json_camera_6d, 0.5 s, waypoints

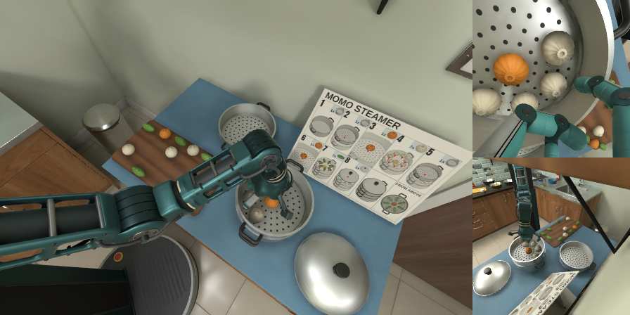R 58 105 634, -25 43 87, -95 -27 -14, 57, tips 0 29 106, 35 20 153, -35 20 152. Base. Camera 739, 1 -49 -87
{"arm": {"position": [0.058, 0.105, 0.634], "rotation": [-0.171, 0.860, -0.481, -0.954, -0.267, -0.139], "gripper": 0.057, "thumb": [0.000, 0.029, 0.106], "index": [0.035, 0.020, 0.153], "middle": [-0.035, 0.020, 0.152]}, "base": [0.000, 0.000, 0.000]}

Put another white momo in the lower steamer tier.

{"arm": {"position": [0.009, 0.049, 0.607], "rotation": [-0.150, 0.863, -0.481, -0.976, -0.208, -0.068], "gripper": 0.057, "thumb": [0.000, 0.029, 0.106], "index": [0.035, 0.021, 0.153], "middle": [-0.035, 0.020, 0.152]}, "base": [0.000, 0.000, 0.001]}
